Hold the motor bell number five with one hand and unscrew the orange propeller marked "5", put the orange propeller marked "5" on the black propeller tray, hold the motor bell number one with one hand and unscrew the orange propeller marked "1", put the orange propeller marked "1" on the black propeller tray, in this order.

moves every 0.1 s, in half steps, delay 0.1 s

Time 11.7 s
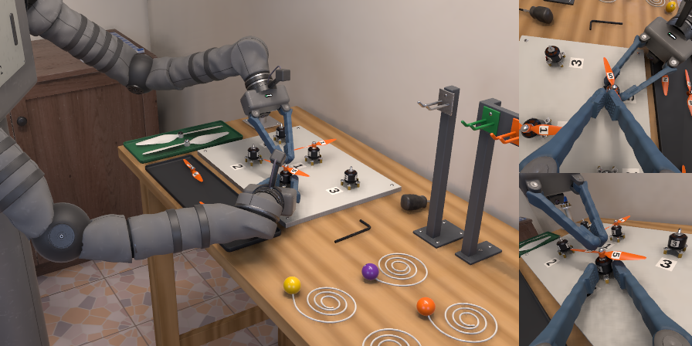C526 R513659572525522594597500475024e417639489 L511652578530573439410501456000e423629659

L467500457
L485500472
hold
hold
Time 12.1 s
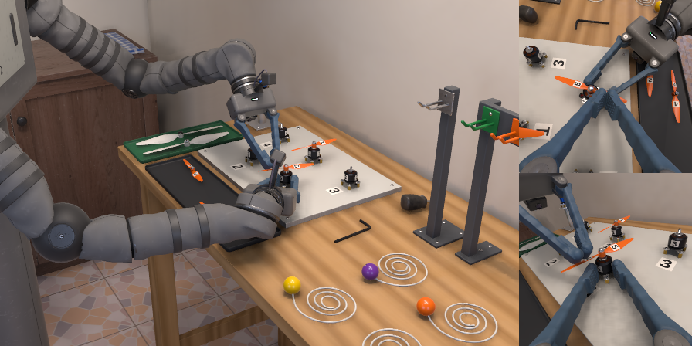C526 R513659572525522594597500475024e416639489 L506652572530573439410500456000e422630658

hold
hold
L499500487
L501500471
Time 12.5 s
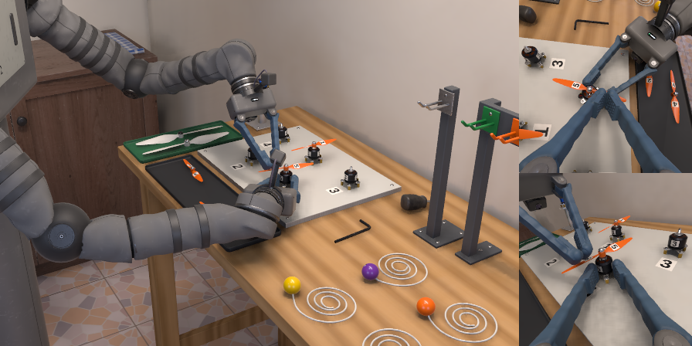C526 R513659572525522594597500475024e416639489 L506652572530573439410500456000e422630658

L512500452
L530500443
L560500449
L585500469e551472438
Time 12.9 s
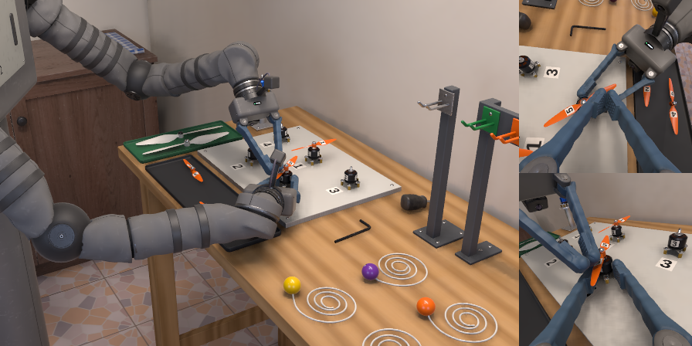C526 R513659572525522594597500475024e417639489 L509652565530573439410500456000e425630654

L592500511
L582502550
L546502584
L504502598
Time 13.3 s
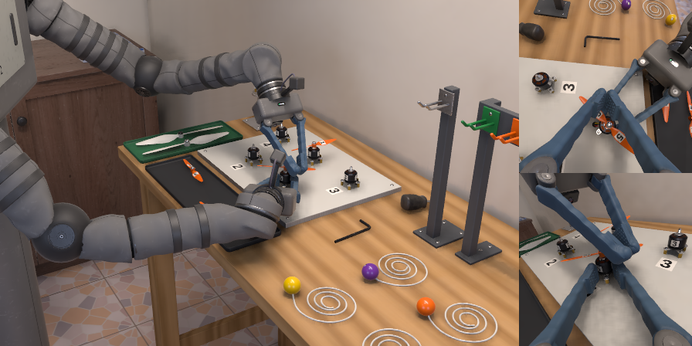C526 R513659572525522594597500475024e416639489 L522652568529574439410500457000e433624648

L457500585
L421500557e437532573
L405500509e439538548
L409500466e454538517
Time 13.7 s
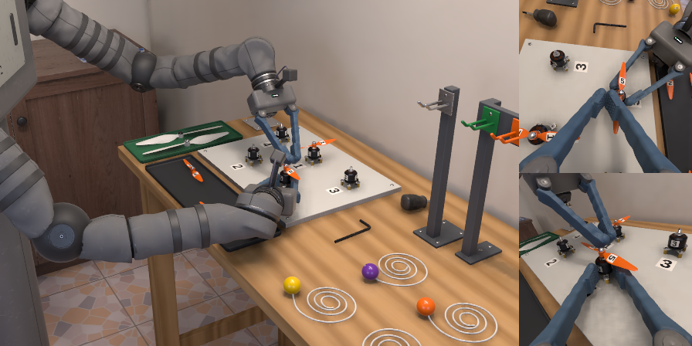C526 R513659572525522594597500475024e416639489 L516652579530573439410500456000e427625657

L440500426
L479500405
L530500409
L568500431
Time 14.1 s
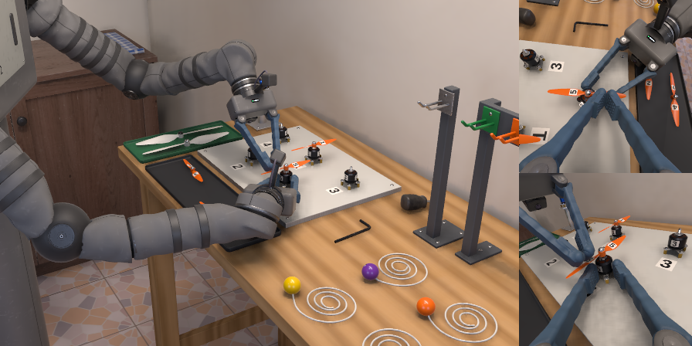C526 R513659572525522594597500474024e417639489 L508652567530573439410500456000e425630654

L592500477
L596500521e547462464
L572500565e522472503
L536500591e496488537
